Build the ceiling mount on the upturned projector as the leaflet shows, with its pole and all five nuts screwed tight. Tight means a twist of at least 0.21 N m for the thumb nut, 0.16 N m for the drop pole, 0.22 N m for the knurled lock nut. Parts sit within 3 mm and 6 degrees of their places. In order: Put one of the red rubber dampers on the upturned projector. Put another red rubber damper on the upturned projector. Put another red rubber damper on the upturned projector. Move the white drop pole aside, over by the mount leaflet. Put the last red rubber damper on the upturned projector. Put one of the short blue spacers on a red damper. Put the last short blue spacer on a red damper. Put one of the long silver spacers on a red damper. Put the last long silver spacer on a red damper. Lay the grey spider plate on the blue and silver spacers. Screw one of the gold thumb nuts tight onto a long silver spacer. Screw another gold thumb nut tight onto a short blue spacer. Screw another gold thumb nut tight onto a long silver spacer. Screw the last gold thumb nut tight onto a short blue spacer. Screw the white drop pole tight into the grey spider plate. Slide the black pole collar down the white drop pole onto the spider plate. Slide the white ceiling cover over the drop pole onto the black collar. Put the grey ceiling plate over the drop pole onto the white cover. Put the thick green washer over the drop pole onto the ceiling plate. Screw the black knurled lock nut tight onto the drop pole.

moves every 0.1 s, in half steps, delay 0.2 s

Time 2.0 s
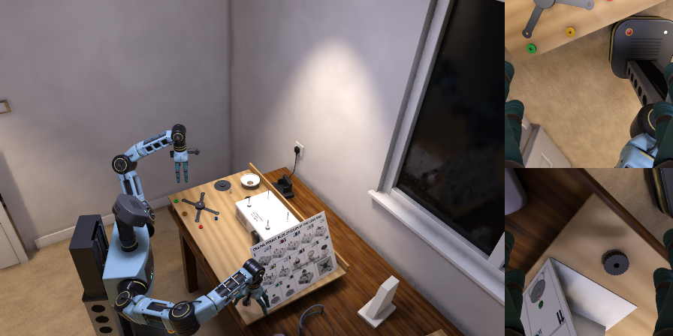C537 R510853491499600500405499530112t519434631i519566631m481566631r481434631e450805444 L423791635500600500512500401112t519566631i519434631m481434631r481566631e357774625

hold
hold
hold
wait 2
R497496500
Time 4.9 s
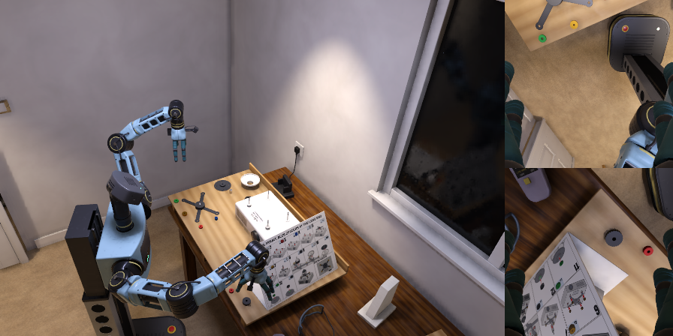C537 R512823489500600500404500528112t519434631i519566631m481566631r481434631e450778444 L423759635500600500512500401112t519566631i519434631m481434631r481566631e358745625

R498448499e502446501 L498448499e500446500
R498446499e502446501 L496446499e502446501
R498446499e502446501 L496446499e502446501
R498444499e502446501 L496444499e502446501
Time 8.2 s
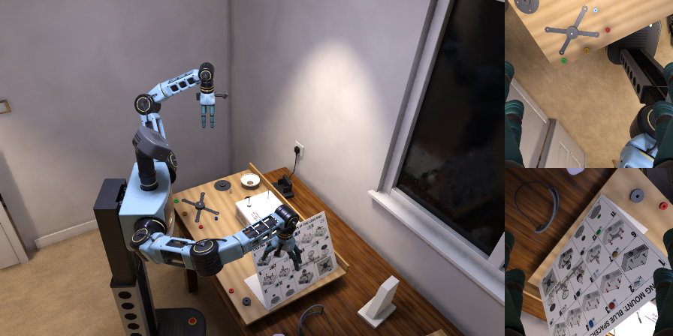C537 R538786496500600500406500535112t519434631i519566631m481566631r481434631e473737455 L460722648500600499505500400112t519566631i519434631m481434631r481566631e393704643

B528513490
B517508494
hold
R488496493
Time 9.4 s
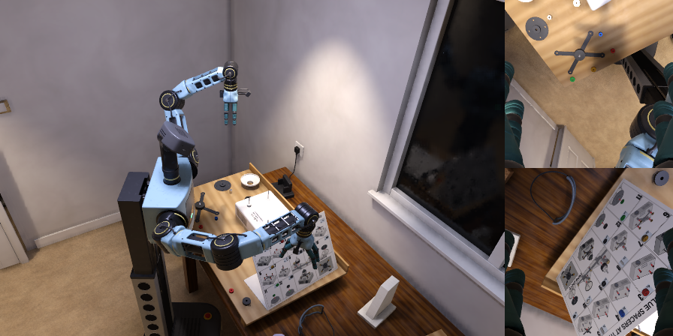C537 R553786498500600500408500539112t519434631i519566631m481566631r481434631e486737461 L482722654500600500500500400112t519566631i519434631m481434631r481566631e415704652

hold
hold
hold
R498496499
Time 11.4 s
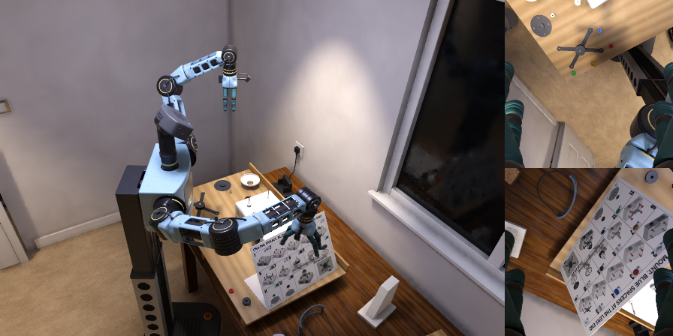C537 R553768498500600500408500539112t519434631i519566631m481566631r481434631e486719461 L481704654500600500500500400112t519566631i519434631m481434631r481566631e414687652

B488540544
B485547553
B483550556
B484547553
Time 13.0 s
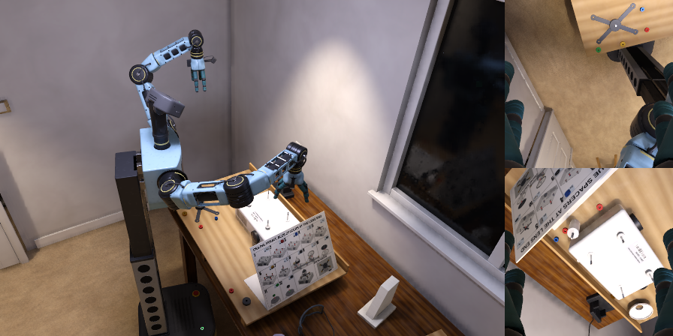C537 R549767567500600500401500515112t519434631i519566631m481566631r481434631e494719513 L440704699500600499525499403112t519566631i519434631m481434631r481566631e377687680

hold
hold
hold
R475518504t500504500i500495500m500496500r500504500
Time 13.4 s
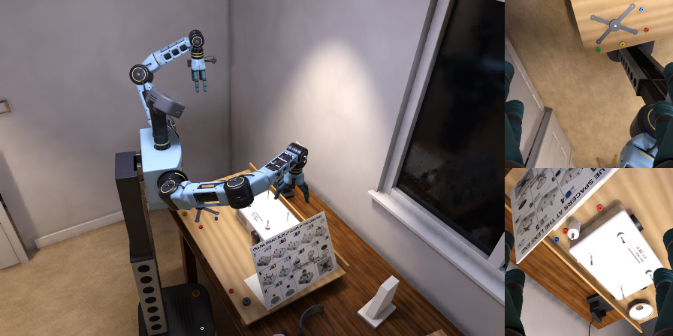C537 R550768566500600500401500515112t519434631i519566631m481566631r481434631e494719514 L441704698500600500525500403112t519566631i519434631m481434631r481566631e377687680

R453542503t500512500i500488500m500488500r500512500
R422572504t500512500i500488500
R401594503t500511500i500489500m500489500r500511500
R385610502t500511500i500489500m500489500r500511500e480530440
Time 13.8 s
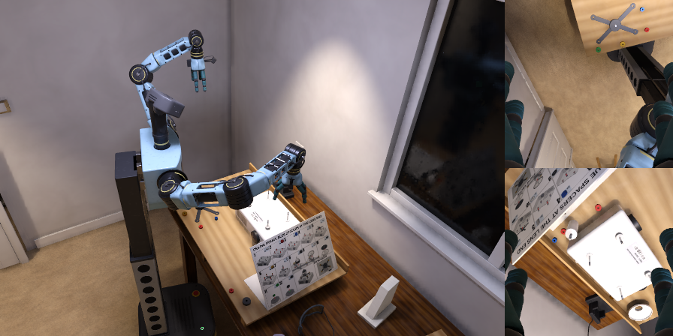C537 R547770567500600500401500515105t519439631i519561632m481561632r481439632e494720511 L441704699500600500525500403112t519566631i519434631m481434631r481566631e377687680

R377620499t500511500i500489500m500489500r500511500e482532447
R377624494t500511500i500489500m500489500r500511500e482534452
R376626485t500511500i500490500m500490500r500510500e483542457
R382630474t500511500i500489500m500489500r500511500e480546454
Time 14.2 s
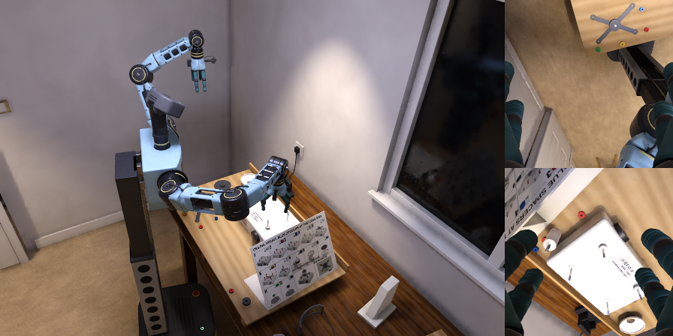C537 R531787567501600500401501515076t519454631i519547632m481547632r481453632e491725502 L441704698500600500525500403112t519566631i519434631m481434631r481566631e377687680

R387630462t500512500i500489500m500489500r500511500e477544454
R397630449t500511500i500489500m500489500r500511500
R405630435t500506499i500489499m500489499r500511499e465558447
R417628419t500504499i500494499m500494499r500506499e447574436 Le499500499
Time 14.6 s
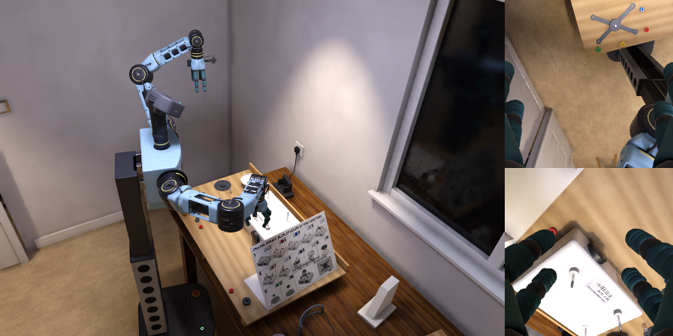C537 R512808564501600500401501515050t519468632i519535632m481535632r481465632e488732495 L441704699500600499525500403112t519566631i519434631m481434631r481566631e377687680

R428624404i500498499m500498499r500502499e432574430
R439622393t500505499i500494499m500494499r500506499e417568427
R446620386t500501500i500498500m500498500r500502500e416552437
R452618385t500503500i500494499m500494499r500506499e424538450
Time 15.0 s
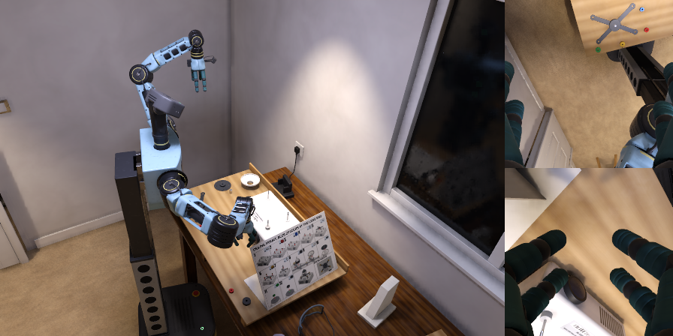C537 R498829552500600500401500515034t519475631i519526631m481526631r481474631e480742485 L441704699500600499525500403112t519566631i519434631m481434631r481566631e377687680

R457614394t500498501i500501501m500500501r500500501e440528465
R468604420499498499500e471526487
R479588450
R489558476i500501500m500501500r500499500
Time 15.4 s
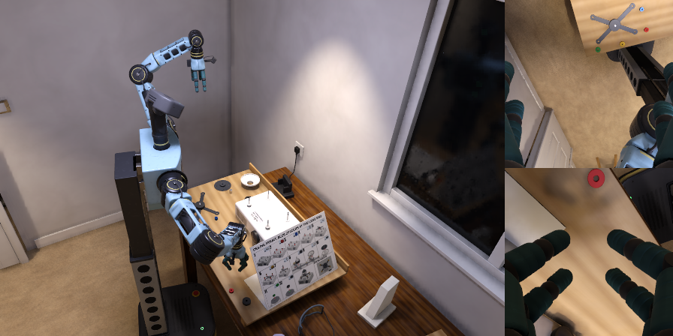C537 R491849534500600500401500515028t519478631i519522630m481522630r481478630e468750476 L441704698500600500525500403112t519566631i519434631m481434631r481566631e377686680

hold
hold
hold
hold
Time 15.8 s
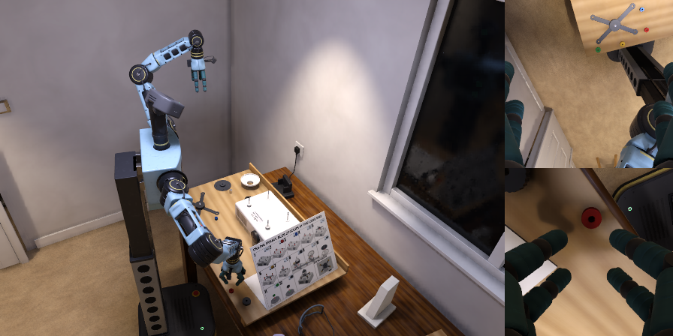C537 R488860528500600500401500514032t519476631i519524631m481524631r481476631e468753476 L441704698500600500525500403112t519566631i519434631m481434631r481566631e377687680

R494522500
R492544500
R492562500
R494562500
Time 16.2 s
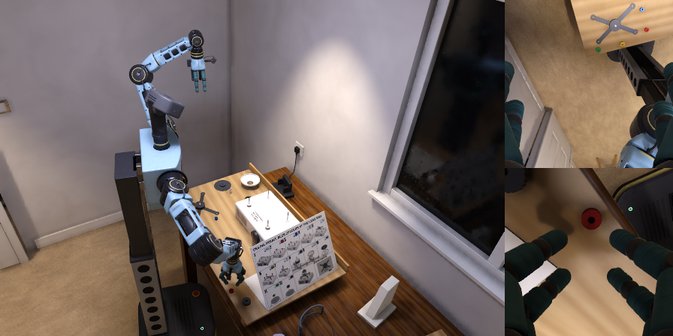C537 R488861528500600500401500514032t519476631i519524631m481524631r481476631e468753477 L441704698500600500525500403112t519566631i519434631m481434631r481566631e377687680

R497544500
hold
hold
R497500500
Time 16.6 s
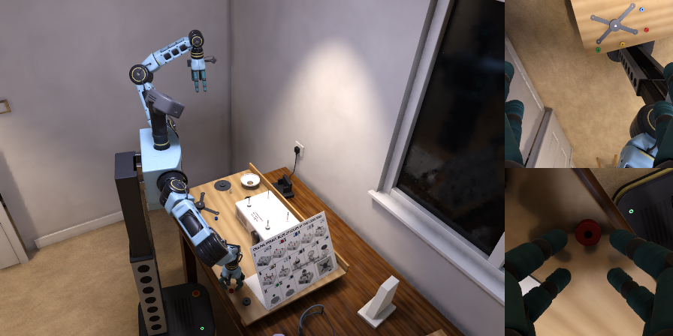C537 R487871528500600500401500514032t519476631i519524631m481524631r481476631e473758481 L441704699500600500525500403112t519566631i519434631m481434631r481566631e377687680

hold
hold
R500502500
R500504500
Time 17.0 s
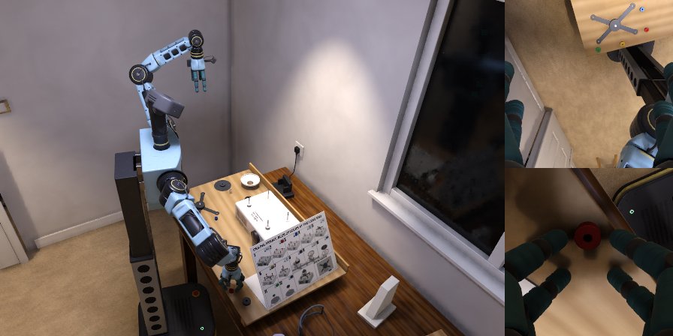C537 R487872528500600500401500514032t519476631i519524631m481524631r481476631e473758481 L441704698500600500525500403112t519566631i519434631m481434631r481566631e377687680

R497506500
R497508500
R497508500
R499508501
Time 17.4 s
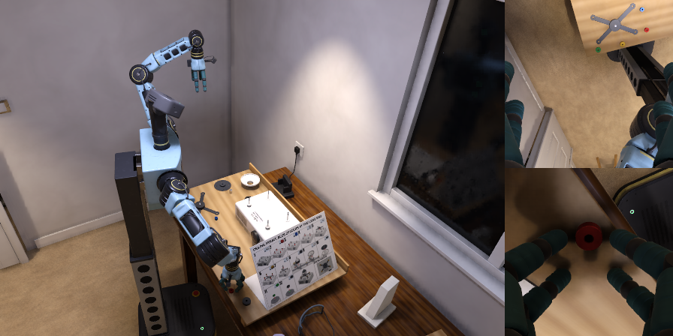C537 R488872528500600500401500514032t519476631i519524631m481524631r481476631e473759481 L441704699500600500525500403112t519566631i519434631m481434631r481566631e377687680

R500506500
R499500499
hold
hold
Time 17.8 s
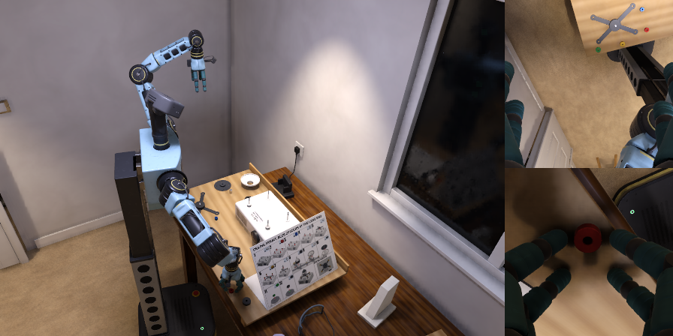C537 R487873528500600500401500514032t519476631i519524631m481524631r481476631e474759482 L441704699500600500525500403112t519566631i519434631m481434631r481566631e377687680

hold
hold
hold
Rt500508500i500492500m500492500r500508500
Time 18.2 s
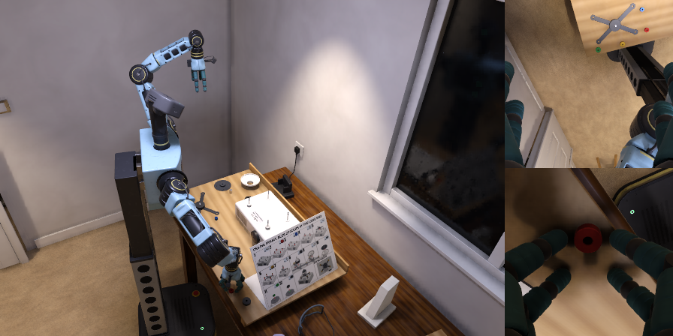C537 R487873528500600500401500514032t519476631i519524631m481524631r481476631e473759482 L441704699500600500525500403112t519566631i519434631m481434631r481566631e377687680

Rt500512500i500488500m500488500r500512500
Rt500507498i500490497m500490497r500510497
Rt500515494i500477490m500477490r500523490
Rt500522489i500467481m500470482r500530482
Rt500523489i500467481m500474484r500526484
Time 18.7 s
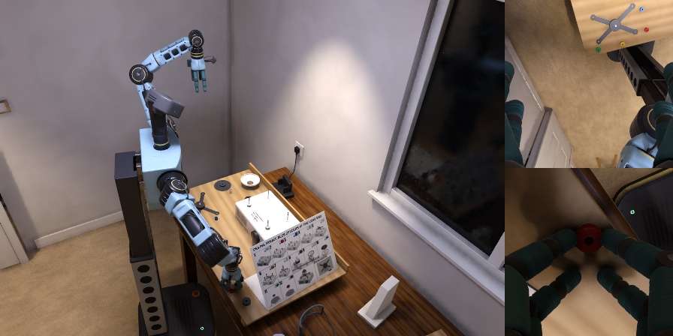C537 R487873528500600500401500514017t519483631i519517631m481513630r481487630e473759482 L441704699500600500525500403112t519566631i519434631m481434631r481566631e377687680

R499498501t500523489i500467481m500478487r500522487
hold
hold
hold
R499470501
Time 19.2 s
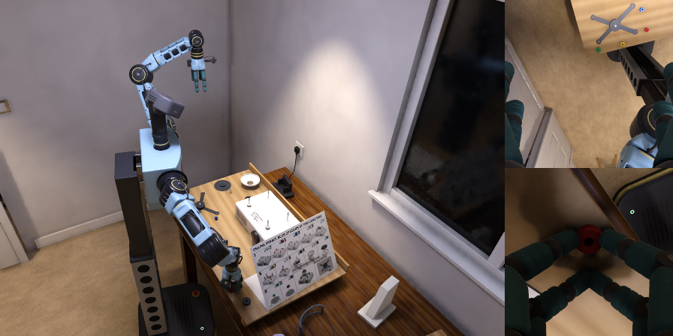C537 R487873528500600500401500514014t519485630i519516630m481505627r481495627e474759482 L441704699500600500525500403112t519566631i519434631m481434631r481566631e377687680

R502440507
R514406529
R527388556t500521490m500479487r500521487
R546392591
R560406614
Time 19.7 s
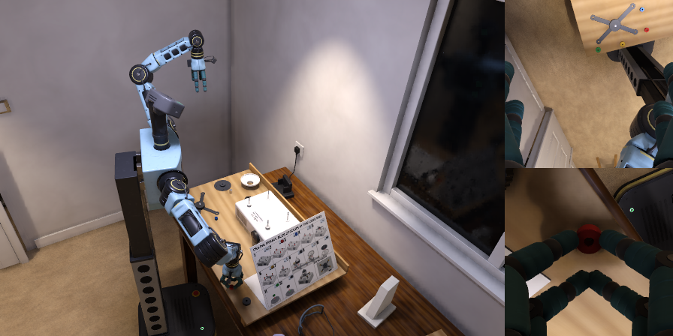C537 R488866530500600500401500514014t519485630i519516630m481505627r481495627e471756479 L441704698500600500525500403112t519566631i519434631m481434631r481566631e377687680

R569424634
R575436642e596500599
R575442648
R576444649
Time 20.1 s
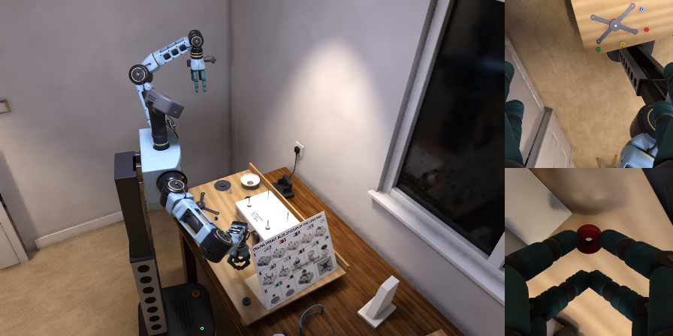C537 R497850546500600500401501514014t519485630i519515630m481505627r481495627e478754484 L441704698500600500525500403112t519566631i519434631m481434631r481566631e377687680

R574444649
R575444648
R575446648
R575446648
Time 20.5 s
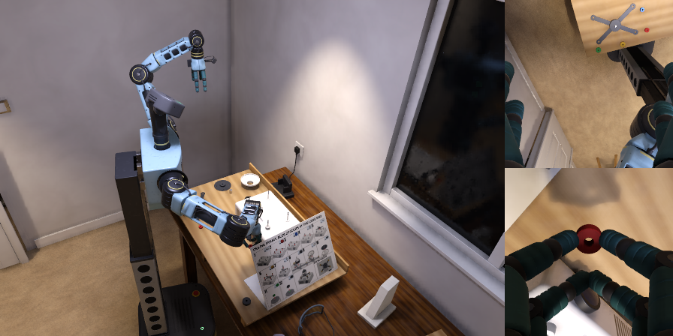C537 R510841570500600499401500514014t519485630i519515630m481505627r481495627e493754503 L441704699500600500525500403112t519566631i519434631m481434631r481566631e377687680

R575448645e528490645
R569456637
R554484606
R535512571
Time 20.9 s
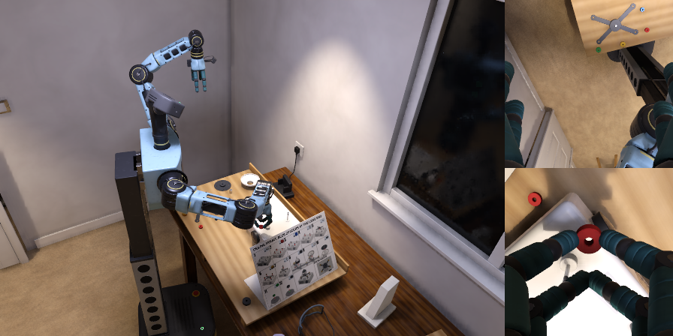C537 R523833594499600499401499514014t519485630i519515630m481505627r481495627e500754525 L441704699500600500525500403112t519566631i519434631m481434631r481566631e377687680

R519522535
R509518511
hold
hold
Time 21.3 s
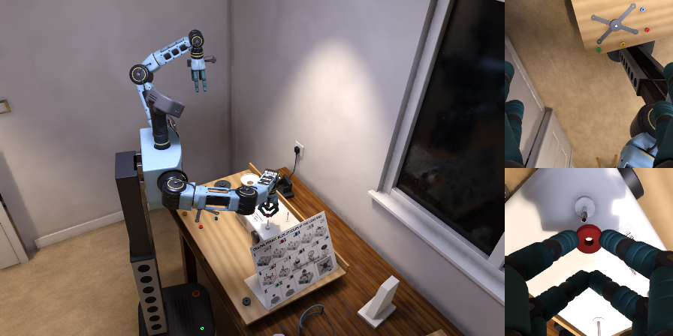C537 R530832609499600499401499514014t519485630i519515630m481505627r481495627e500755542 L441704699500600500525500403112t519566631i519434631m481434631r481566631e377687680

hold
hold
hold
hold
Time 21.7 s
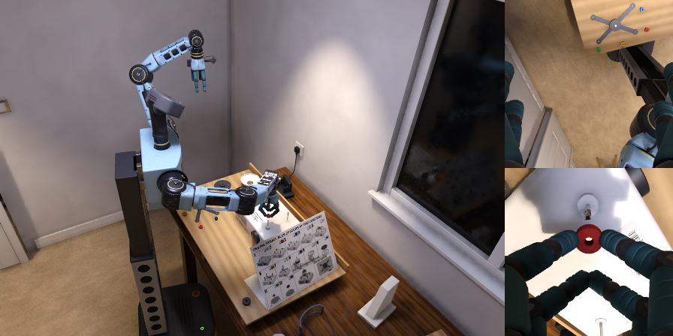C537 R530833609500600500401500514014t519485630i519515630m481505627r481495627e500756543 L441704699500600500525500403112t519566631i519434631m481434631r481566631e377687680

R498500496
hold
R498500496
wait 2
R497502486
R495504476
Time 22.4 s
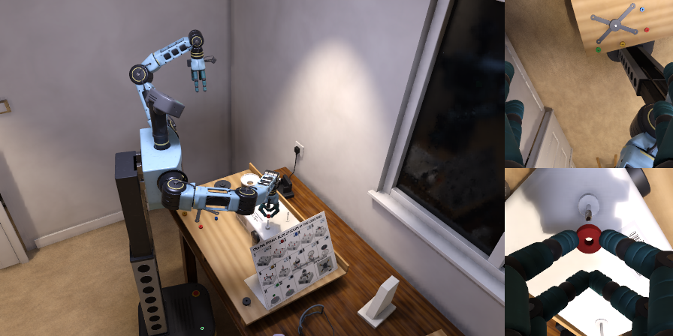C537 R531833609500600500401500514014t519485630i519515630m481505627r481495627e500756542 L441704699500600500525500403112t519566631i519434631m481434631r481566631e377687680

R495506476
R497508483
R497512492
R498516496
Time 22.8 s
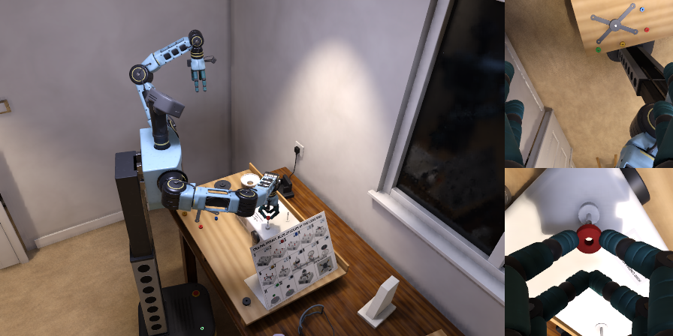C537 R530834606500600500401500514014t519485630i519515630m481505627r481495627e500756540 L441704699500600499525500403112t519566631i519434631m481434631r481566631e377687680

R499520499
R499524499
R499538499
R498552496
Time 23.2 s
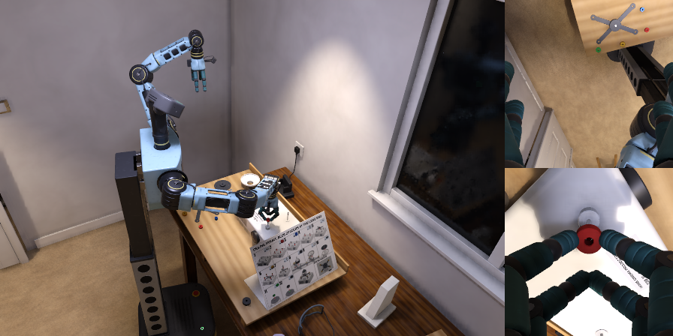C537 R530837606500600500401500514014t519485630i519515630m481505627r481495627e500757540 L441704699500600500525500403112t519566631i519434631m481434631r481566631e377687680

R498550496
R498538496
R497526497
R497516497
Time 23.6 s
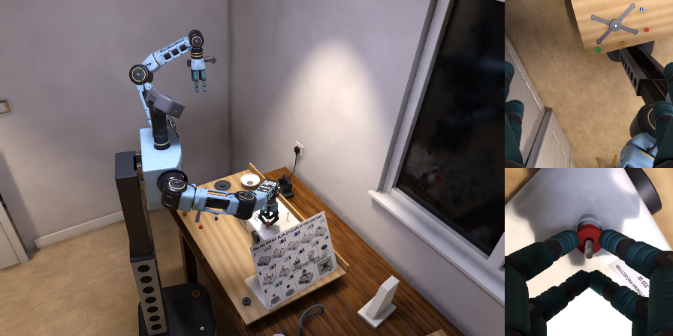C537 R530844606500600500401500514014t519485630i519515630m481505627r481495627e499761542 L441704699500600500525500403112t519566631i519434631m481434631r481566631e377687680

hold
R500504497
hold
hold
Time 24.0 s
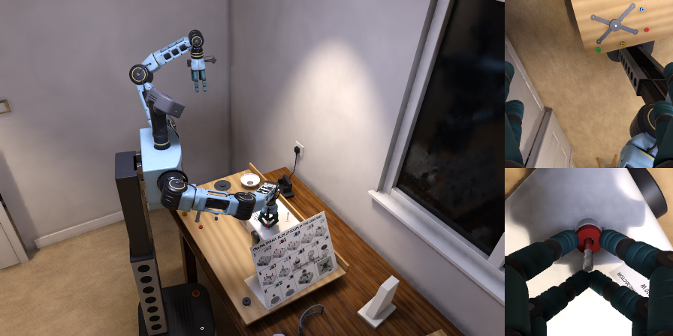C537 R530847606500600500401500514014t519485630i519515630m481505627r481495627e498763543 L441704699500600500525500403112t519566631i519434631m481434631r481566631e377687680

hold
hold
R498498496501500501500t500511496i500482492m500489494r500511494
Rt500499500i500499500m500501500r500501500
Rt500498500i500502500m500502500r500498500
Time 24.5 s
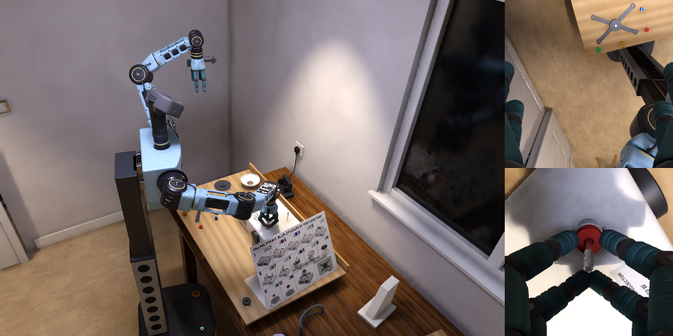C537 R530847606500600500401500514014t519485630i519516630m481505627r481495627e498763543 L441704699500600500525500403112t519566631i519434631m481434631r481566631e377687680

R499494499t500496500i500504500m500504500r500496500
R497472497500502500500t500493500i500507500m500510501r500489501
R493442499500504500500t500492500i500508500m500512502r500487502e511466486
R470410505500510500500t500496501i500504501m500512503r500488503e515450476
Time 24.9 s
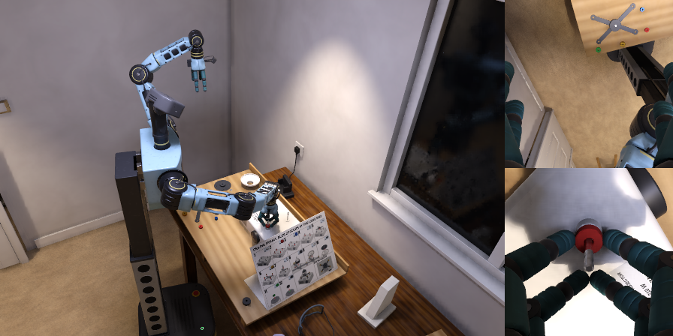C537 R530847606499600500401499514022t519481630i519519631m481509627r481492627e498763543 L441704699500600500525500403112t519566631i519434631m481434631r481566631e377687680

R441394513500514500500i500501500m500508502r500492502e515444470
R399414523500518500500m500505502r500495502e511456477
R366450531500522500500m500503501r500497501e505476494
R344492537499524501500e499498513
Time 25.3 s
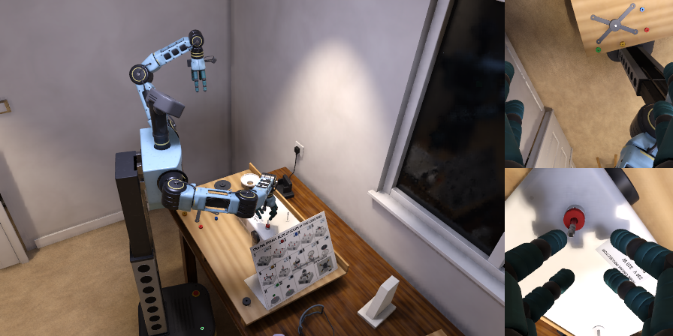C537 R525833607500600500402500519032t519476631i519524631m481521630r481479630e500756539 L441704699500600500525500403112t519566631i519434631m481434631r481566631e377687680

R337522539500528503500e495516531
R334542539500528503500m500501500r500499500
R337552539500530503500
R338558537500528503500
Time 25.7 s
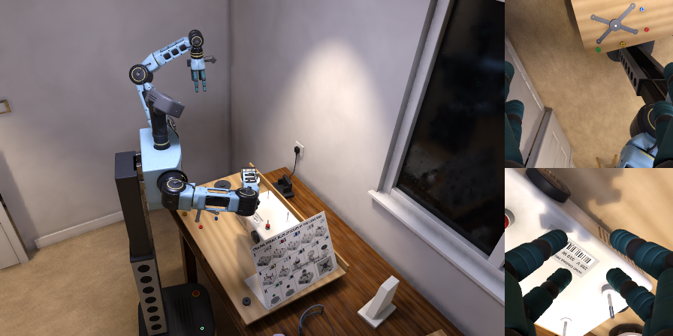C537 R501832613501600500406501533032t519476631i519524631m481523631r481477631e500754539 L441704699500600500525500403112t519566631i519434631m481434631r481566631e377687680

R338560537501528501500
R338560537501528501500
R341560537501526501500
R345560535501524501500
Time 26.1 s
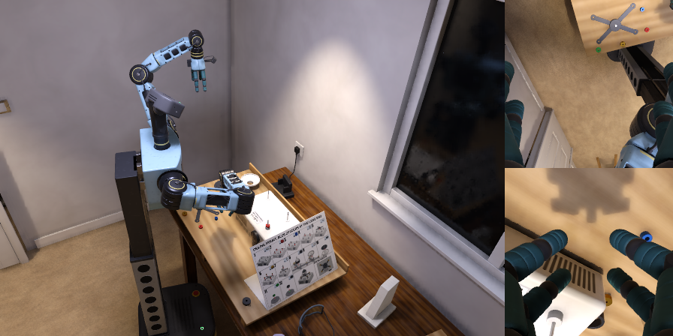C537 R475841620500600500412500548032t519476631i519524631m481524631r481476631e497762549 L441704699500600500525500403112t519566631i519434631m481434631r481566631e377687680

R358562534503520500500
R392566524503516500500e442550558
R431566515
R468548505501506501500
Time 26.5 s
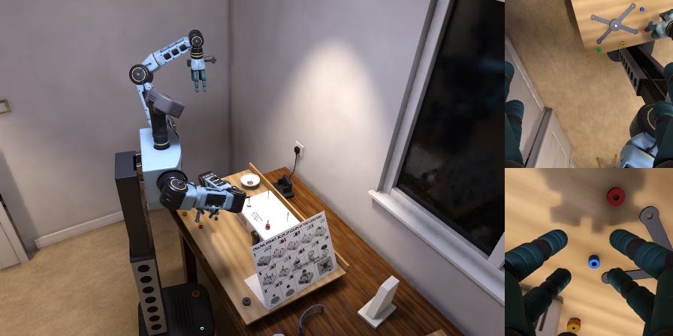C537 R451852626500600500419500559032t519476631i519524631m481524631r481476631e488772562 L441704699500600500525500403112t519566631i519434631m481434631r481566631e377687680

hold
hold
hold
hold
